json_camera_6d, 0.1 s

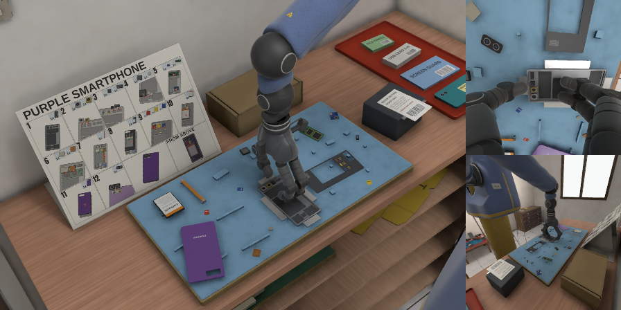R 107 67 1373, 7 72 69, 53 55 -64, 55, tips 0 -39 164, 15 39 167, -15 39 167. Camera 1034, -8 -73 -68
{"arm": {"position": [0.107, 0.067, 1.373], "rotation": [0.844, -0.411, 0.345, 0.532, 0.553, -0.641], "gripper": 0.055, "thumb": [0.000, -0.039, 0.164], "index": [0.015, 0.039, 0.167], "middle": [-0.015, 0.039, 0.167]}}

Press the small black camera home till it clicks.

{"arm": {"position": [0.111, 0.070, 1.370], "rotation": [0.825, -0.429, 0.368, 0.561, 0.537, -0.630], "gripper": 0.056, "thumb": [0.000, -0.040, 0.166], "index": [0.015, 0.039, 0.166], "middle": [-0.015, 0.039, 0.166]}}
